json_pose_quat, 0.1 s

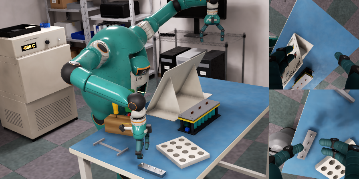R 427 -511 70, -2 11 -99, -32 94 11, 36, tips 0 -32 132, 12 19 131, -12 23 131. L 396 412 321, -1 -1 -100, 91 40 -1, 100, tips 0 59 145, 12 -58 147, -12 -58 147. Base. Camera 1057 -1516 793, -50 79 -35, 86 51 -8
{"right": {"position": [0.427, -0.511, 0.070], "rotation": [0.002, 0.160, -0.986, -0.054], "gripper": 0.036, "thumb": [0.000, -0.032, 0.132], "index": [0.012, 0.019, 0.131], "middle": [-0.012, 0.023, 0.131]}, "left": {"position": [0.396, 0.412, 0.321], "rotation": [0.001, -0.546, -0.838, 0.008], "gripper": 0.100, "thumb": [0.000, 0.059, 0.145], "index": [0.012, -0.058, 0.147], "middle": [-0.012, -0.058, 0.147]}, "base": [0.000, 0.000, 0.000]}

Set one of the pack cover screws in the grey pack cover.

{"right": {"position": [0.427, -0.513, 0.040], "rotation": [0.000, 0.160, -0.986, -0.051], "gripper": 0.026, "thumb": [0.000, -0.026, 0.130], "index": [0.012, 0.015, 0.131], "middle": [-0.012, 0.018, 0.131]}, "left": {"position": [0.396, 0.413, 0.321]}}
